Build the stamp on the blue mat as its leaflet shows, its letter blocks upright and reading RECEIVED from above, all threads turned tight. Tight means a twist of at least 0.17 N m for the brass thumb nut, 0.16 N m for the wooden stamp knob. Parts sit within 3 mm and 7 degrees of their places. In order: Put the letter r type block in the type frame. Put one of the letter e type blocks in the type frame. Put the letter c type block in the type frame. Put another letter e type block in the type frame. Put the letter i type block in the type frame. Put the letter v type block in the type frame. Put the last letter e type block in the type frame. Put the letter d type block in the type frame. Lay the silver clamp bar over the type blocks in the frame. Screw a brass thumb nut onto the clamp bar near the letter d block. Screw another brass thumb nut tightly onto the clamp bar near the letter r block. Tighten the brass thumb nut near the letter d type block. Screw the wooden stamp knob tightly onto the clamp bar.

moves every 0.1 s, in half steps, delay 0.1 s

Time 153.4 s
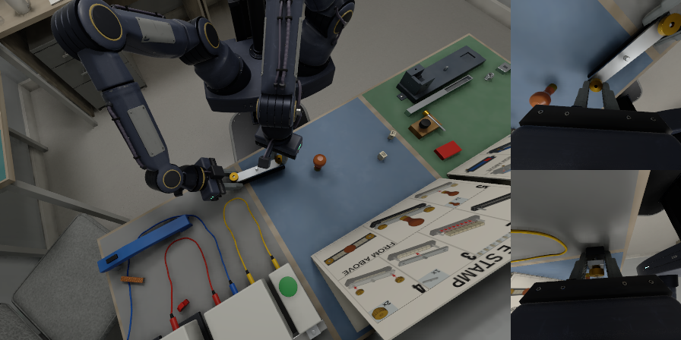C566 R467672318561576522467500594032e417570357 L499664330500600500412500547023e510559393

L504500500500570500500
L504500500500596500500
L502500500500612500500
L502500500500614502500
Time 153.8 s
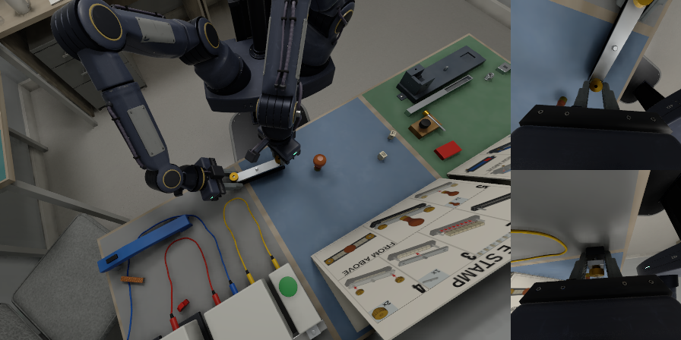C566 R467672318561576521467500594032e417570357 L499664330500600500445500583023e515558390

L502500500500612502500
L502500500500614502500
L500500500500614500500
L500500502500610500500
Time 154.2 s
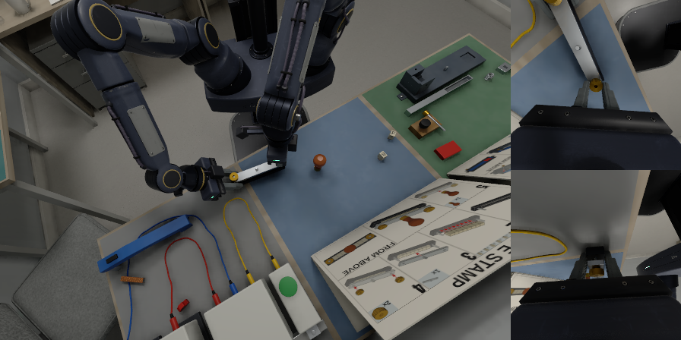C566 R467672318561576521467500594032e417570357 L499664329500600500527500596023e525558387

L500500502500588500500
L500500502500558500500
L502500504500542500500
L502500504500538500500
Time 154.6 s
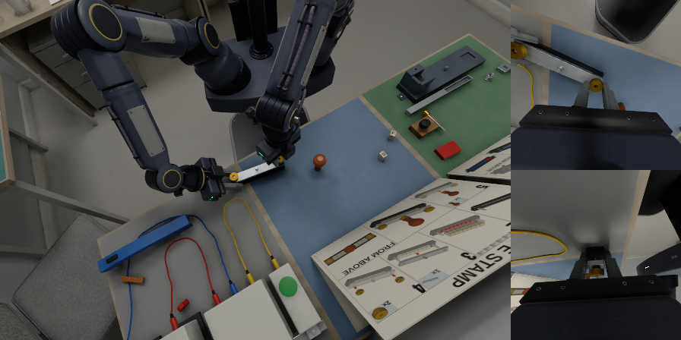C566 R467672318561576521467500594032e417570357 L499664329500600500579500561023e531559384

L502500504500536500500
L502500504500536500500
L502500504500536500500
L502500504502538500500
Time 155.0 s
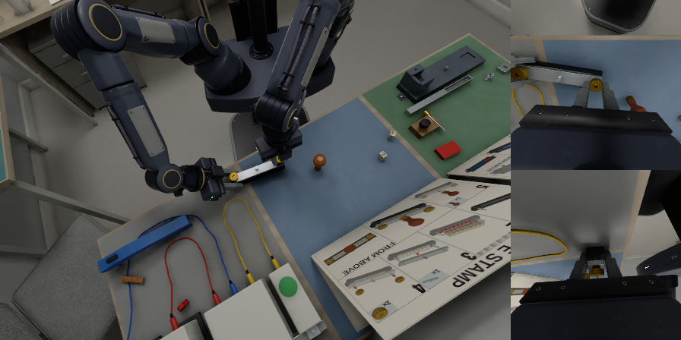C566 R467672318561576522467500594032e417570357 L499664329500600499593500536023e533559383

L502500504502538500500
L502500504500536500500
L502500504500536500500
L502500504500538500500
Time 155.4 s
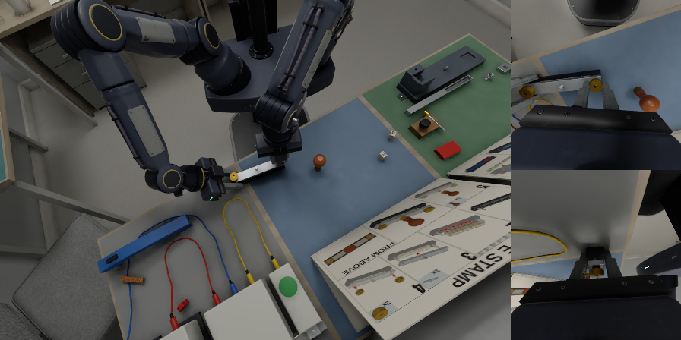C566 R467672318561576522467500594032e417570357 L498664329500600500600500505023e536560381

L502500504500562500500
L502500504500592500500
L502500504502608500500
L502500504502612498500
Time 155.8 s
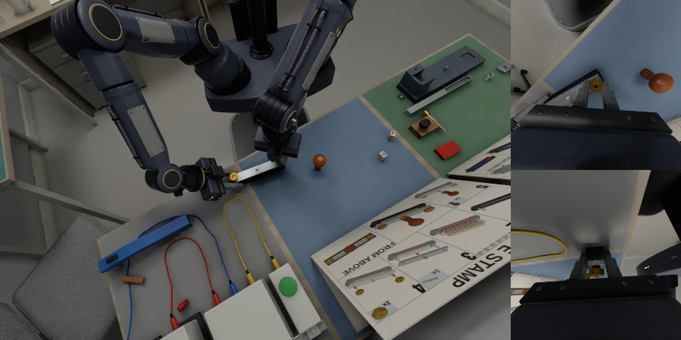C566 R467672318561576522467500594032e417570357 L498664329499600499592500461023e540561379

L502500504500612498500
L502500504500614500500
L502500504500614500500
L502500504500612500500
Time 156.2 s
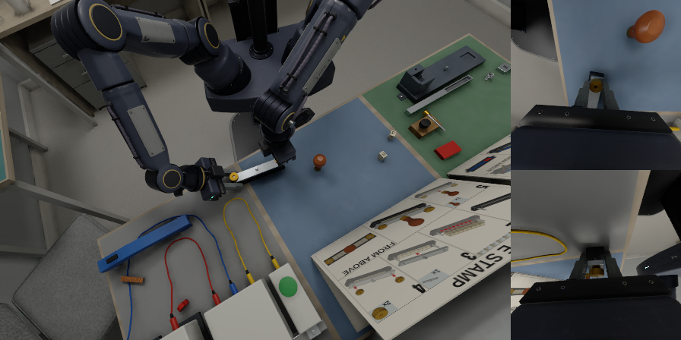C566 R467672318561576522467500594032e417570357 L498664329500600500522500402022e548565375

L502500504500612500500
L504500504500612500500
L504500504500614500500
L504500504500612500500
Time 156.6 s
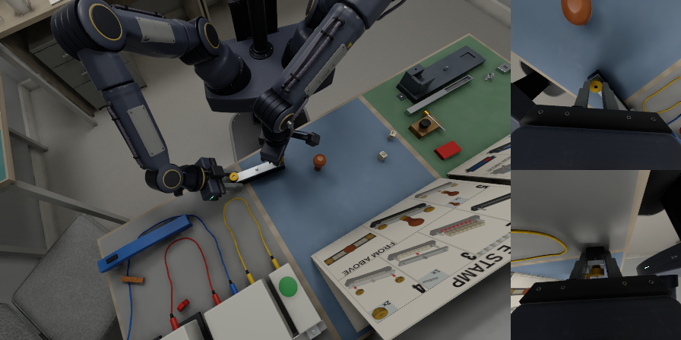C566 R467672318561576522467500594032e417570357 L498664330500600500449500414022e552568372

L504500504500614500500
L504500504500612500500
L504500502500612500500
L504500502500610500500
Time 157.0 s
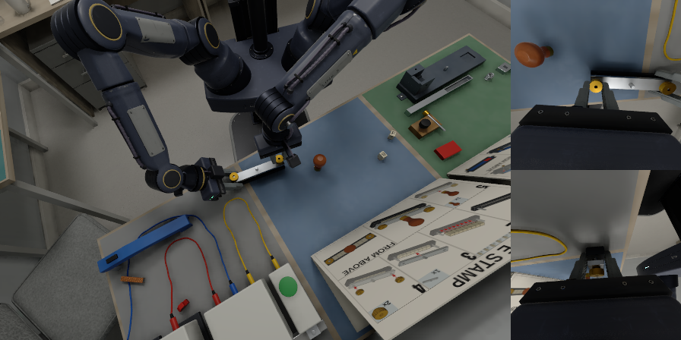C566 R467672318561576521467500594032e417570357 L498664330500600500402500481022e558573369

L504500502500574500500e519524487
L504500502500530500500
hold
hold
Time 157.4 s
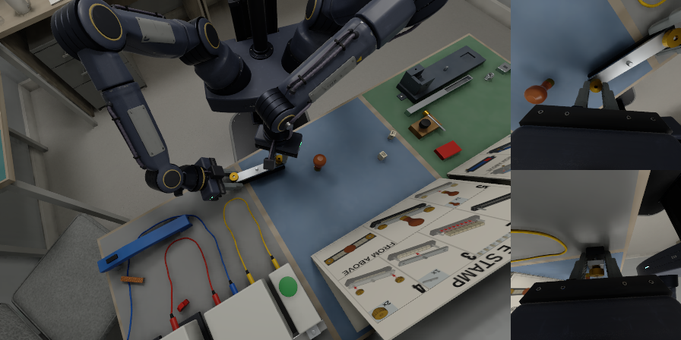C566 R467672318561576522467500594032e417570357 L499664330500600500406500535022e562577367

L500498502500500500500
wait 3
L502498502500498500510
hold
hold
L502498502500500500500
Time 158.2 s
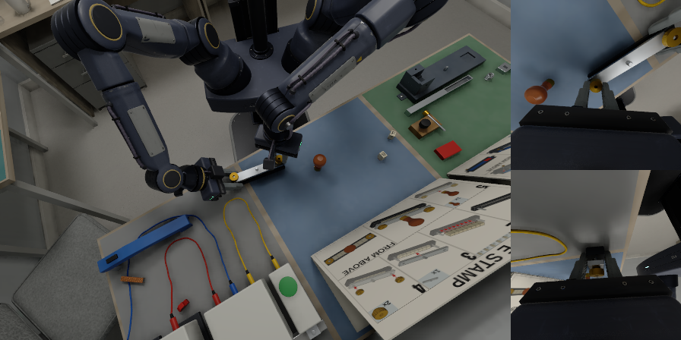C566 R467672318561576522467500594032e417570357 L499664330500600500406500535024e562577367

hold
hold
L500500502500494500500
L500500502500474500500
L500500502500450500500
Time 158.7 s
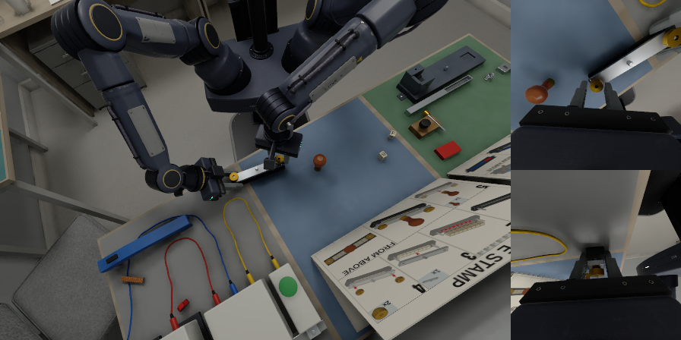C566 R467672318561576522467500594032e417570357 L499664330500600500406500534032e562577367

L502500502500422500500
L500498502500404500500
L500498502500394500500
L500498502500392500500
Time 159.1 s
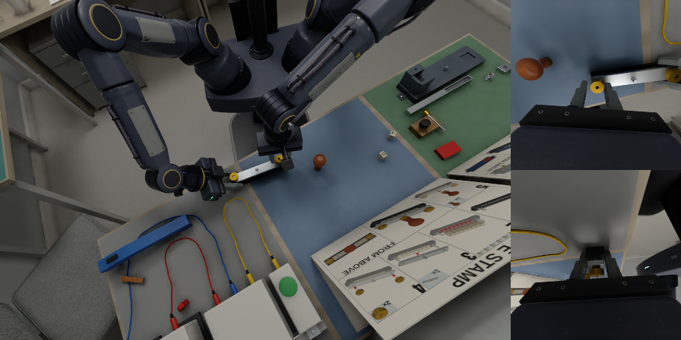C566 R467672318561576522467500594032e417570357 L499664330500600500402500480032e559573369

L502498502500390500500
L500500502500392500500
L500498502500392500500
L500498502500390500500
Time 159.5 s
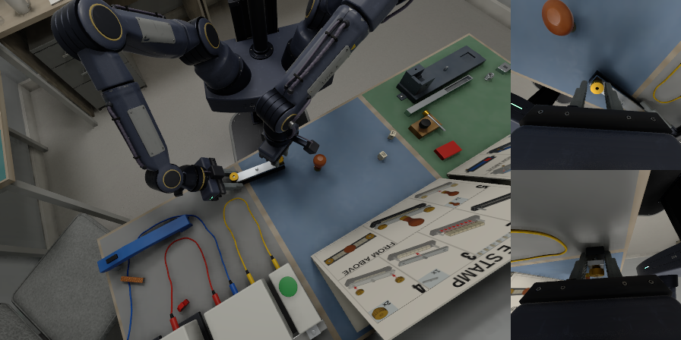C566 R467672318561576522467500594032e417570357 L499664330500600500446500416032e553568373

L502498502500392500500
L502498502500392500500
L500498502500392500500
L500500502500392500500
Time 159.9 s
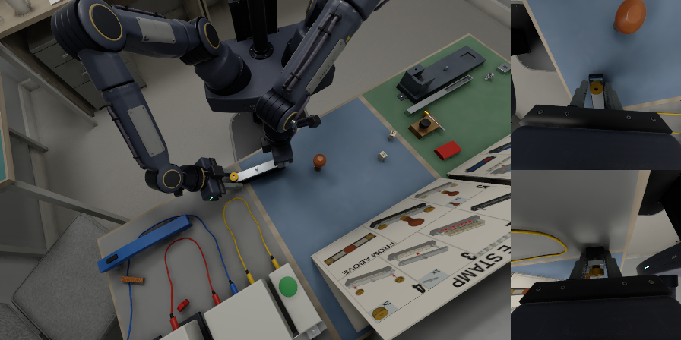C566 R467672318561576522467500594032e417570357 L499664330500600500525500403032e547564376

L500500502500392500500
L500498502500390500500
L502498502500392500500
L502498502500392500500
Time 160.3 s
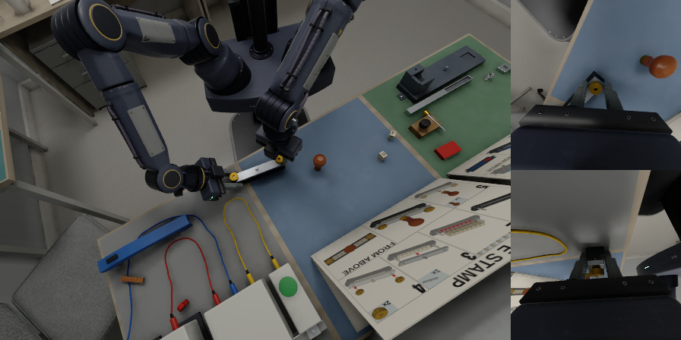C566 R467672318561576522467500594032e417570357 L499664330500600500588500452032e541561379

L500498502500392500500
L500498502500394500500e473496510
L500500502500394500500
L502500502500394500500
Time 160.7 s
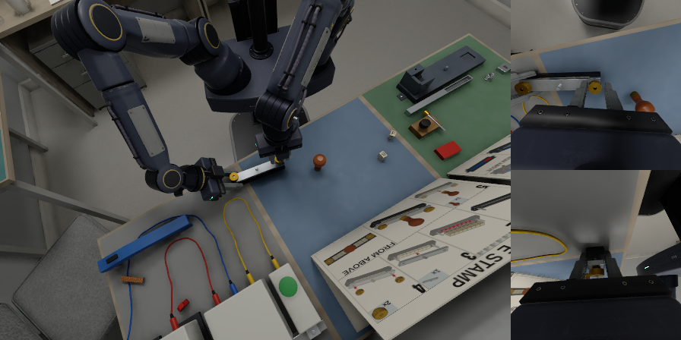C566 R467672318561576522467500594032e417570357 L499664330500600500595500531032e534559383

L500498502500392500500
L500498502500394500500
L500500502500392500500
L500500502500394500500
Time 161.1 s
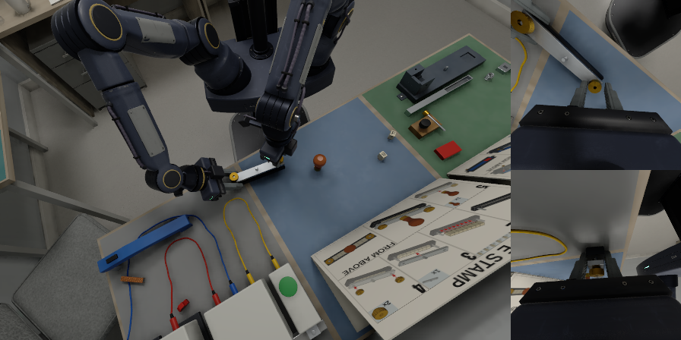C566 R467672318561576522467500594032e417570357 L499664330500600500534500594032e524558387

L502498502500392500500
L502498502500392500500
L500498502498394500500
L500498502500396498500
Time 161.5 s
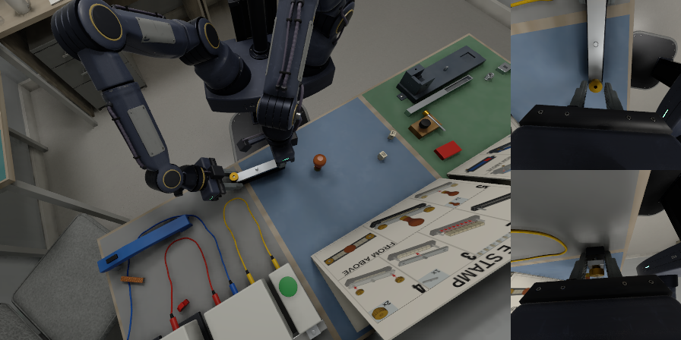C566 R467672318561576522467500594032e417570357 L499664330500600501465499593032e518558389

L500500502500418500500
L502500502500442500500
L502498504500470500500
hold
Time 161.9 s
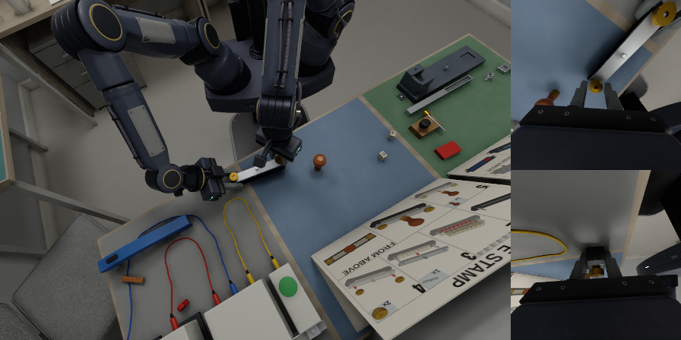C566 R467672318561576522467500594032e417570357 L499664330500600500416500555032e510559392

hold
L502500502500502500479
hold
hold
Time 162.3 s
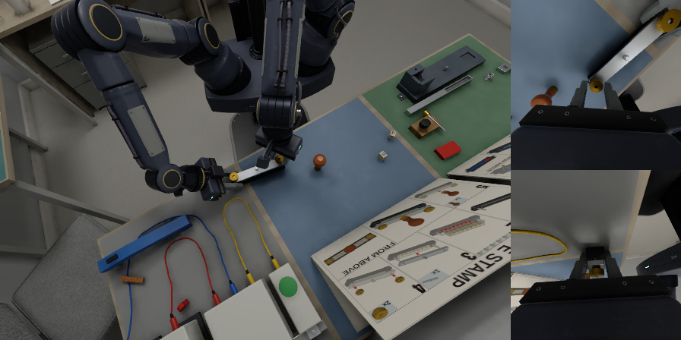C566 R467672318561576522467500594032e417570357 L499664330500600500414500551032e510559392

L500498502
hold
hold
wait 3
L502498500498514500500
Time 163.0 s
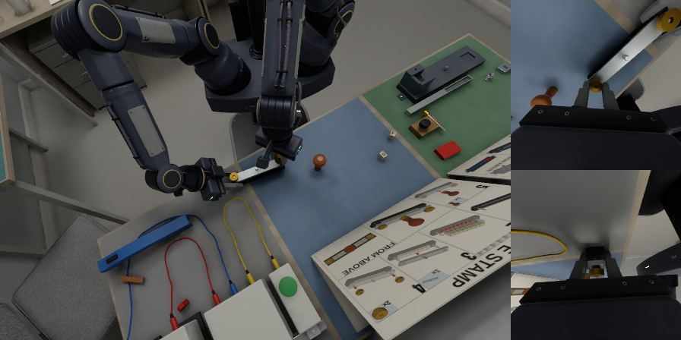C566 R467672318561576522467500594032e417570357 L499664330500600501414500551023e510560392

L502498500498534500500
L502498502500564500500
L502498502500594500500
L502498500500608500500
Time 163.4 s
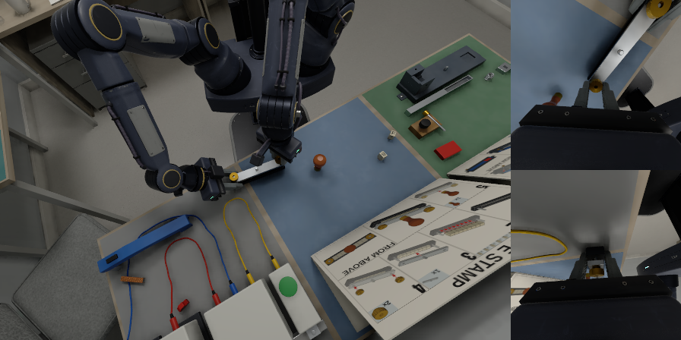C566 R467672318561576521467500594032e417570357 L499664330500600500430500572023e513559391

L502498500500612500500
L502498500500612502500
L502498500500614502500
L500498502500612500500
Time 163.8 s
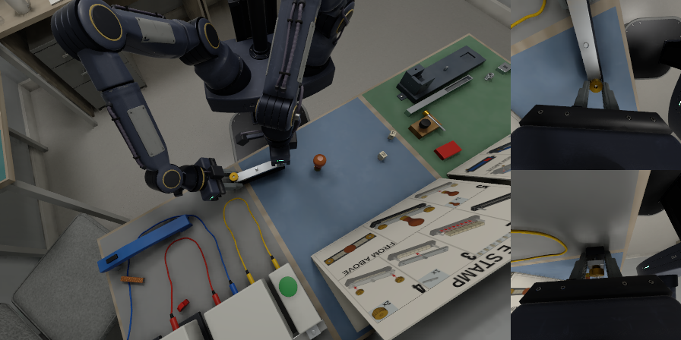C566 R467672318561576522467500594032e416570357 L499664329500600500517500598023e524558386

L500498502500610500500
L500498502500592500500
L502498502500562500500
L502498502500544500500
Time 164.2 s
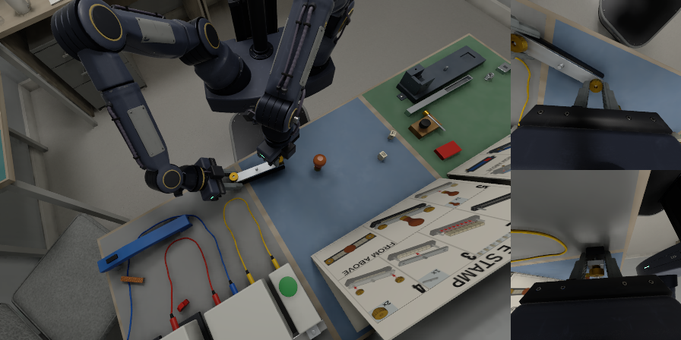C566 R467672318561576522466500594032e417570357 L499664329500600500575500566023e530559384

L502498502500538500500
L502498502500536500500
L502498502500538500500
L502498502500536500500
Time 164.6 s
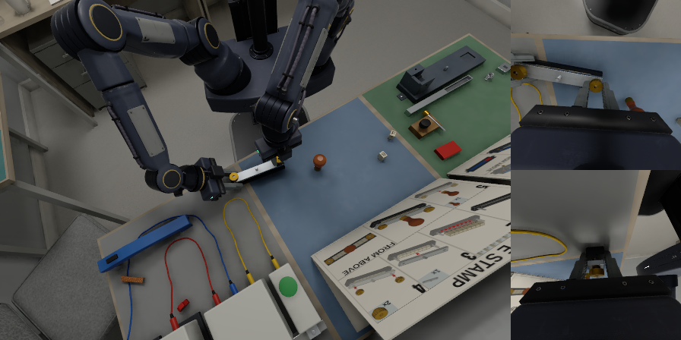C566 R467672318561576522466500594032e417570357 L498664329500600500593500536023e533559382

L502498502500538500500
L502498502500536500500
L502498502500536500500
L502498502500538500500
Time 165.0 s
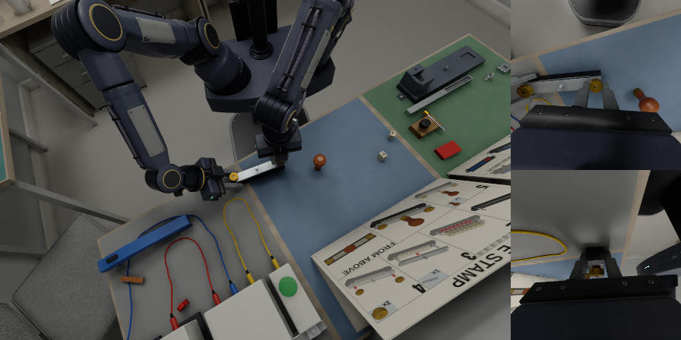C566 R467672318561576522467500594032e417570357 L498664329500600500599500512023e535560381

L502498502500538500500
L502498504500556500500
L502498504500588500500
L502498504500606500500
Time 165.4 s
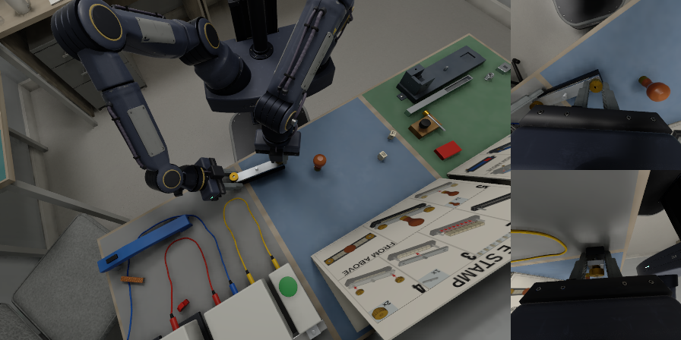C566 R467672318561576522467500594032e417570357 L498664329500600500598500478023e538561380

L502498504500614500500
L502500504500614500500
L502500504500614500500
L500500502500614498500
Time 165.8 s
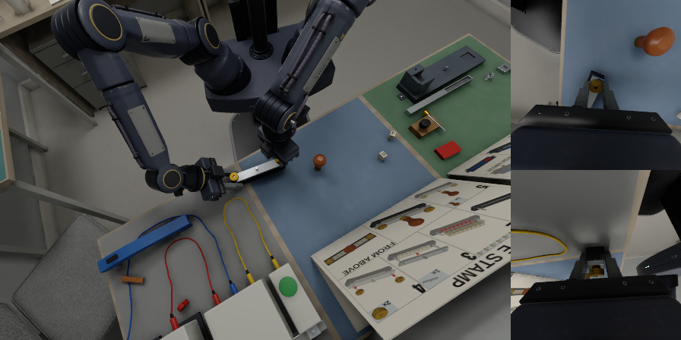C566 R467672318561576522467500594032e417570357 L498664329499600500541500409022e546564376

L500500502500612498500e533522478
L500500504500614500500
L502500504500614500500
L502500504500614500500
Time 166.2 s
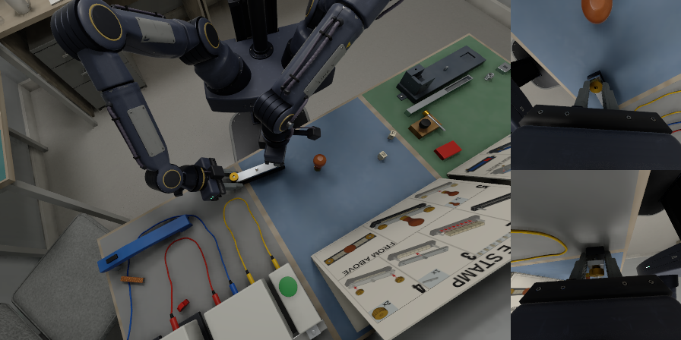C566 R467672318561576522467500594032e417570357 L498664329500600500469500405022e551567373

L502500504500612500500
L502500504500612500500
L502500504502614500500
L502500504502614500500
